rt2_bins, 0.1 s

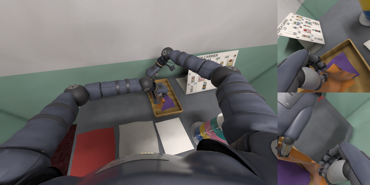R 581 -181 131, 2 -10 -99, -18 98 -10, 0, tips 17 41 123, 21 55 125, 4 55 125, -12 50 122, -28 52 109. L 445 -216 117, 8 -11 -99, -18 98 -13, 0, tips 15 -46 122, 21 -58 125, 4 -57 124, -12 -55 122, -28 -57 109. Base. Head -9 54. Camera 122 -11 657, 58 -9 -81, -15 -99 0

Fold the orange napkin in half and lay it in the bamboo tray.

0 128 129 127 128 128 125 255 128 128 128 128 128 128 128 128 128 128 128 128 128 128 128 128 129 127 128 128 126 255 128 128 128 128 128 128 128 128 128 128 128 128 128 128 128 128 128 128 128 128
